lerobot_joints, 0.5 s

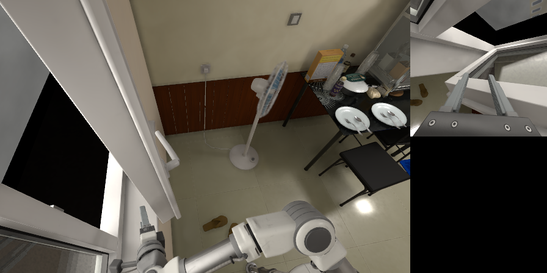R joints -28 51 66 85 76 -76 29, 427 546 1275, 79 20 -57, 61 -18 77, 46. Torso joints 453. Camera 228 400 1948, 56 -15 -82, -25 -97 1
{"j1.pos": -28.2, "j2.pos": 50.9, "j3.pos": 65.5, "j4.pos": 85.5, "j5.pos": 75.9, "j6.pos": -76.5, "j7.pos": 28.8, "grip.pos": 58, "t1.pos": 453.5}

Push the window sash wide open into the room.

{"j1.pos": -22.6, "j2.pos": 47.8, "j3.pos": 66.7, "j4.pos": 92.0, "j5.pos": 76.3, "j6.pos": -75.1, "j7.pos": 32.3, "grip.pos": 58, "t1.pos": 453.5}
